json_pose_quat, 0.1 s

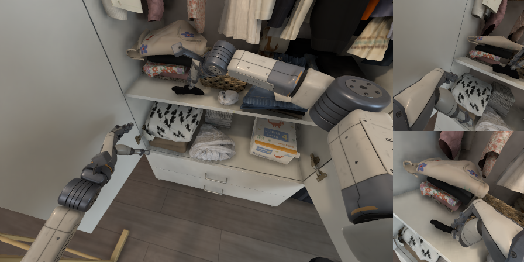R 633 -27 913, 24 33 -92, 97 -9 22, 0, tips 14 28 124, 23 43 123, 7 43 123, -10 43 56, -22 42 51. L 454 165 818, 58 -61 -53, -80 -53 -27, 96, tips 15 12 123, 21 -106 124, 4 -106 125, -13 -107 122, -28 -104 102. Camera 117 -6 1231, 65 -5 -76, -8 -100 0
{"right": {"position": [0.633, -0.027, 0.913], "rotation": [0.037, -0.711, -0.672, -0.202], "gripper": 0.000, "thumb": [0.014, 0.028, 0.124], "index": [0.023, 0.043, 0.123], "middle": [0.007, 0.043, 0.123], "ring": [-0.010, 0.043, 0.056], "little": [-0.022, 0.042, 0.051]}, "left": {"position": [0.454, 0.165, 0.818], "rotation": [0.118, 0.739, -0.468, 0.470], "gripper": 0.096, "thumb": [0.015, 0.012, 0.123], "index": [0.021, -0.106, 0.124], "middle": [0.004, -0.106, 0.125], "ring": [-0.013, -0.107, 0.122], "little": [-0.028, -0.104, 0.102]}}

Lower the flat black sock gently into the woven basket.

{"right": {"position": [0.633, -0.027, 0.911], "rotation": [0.029, -0.713, -0.675, -0.190], "thumb": [0.017, 0.044, 0.120], "index": [0.021, 0.038, 0.121], "middle": [0.005, 0.039, 0.121], "ring": [-0.010, 0.044, 0.055]}}
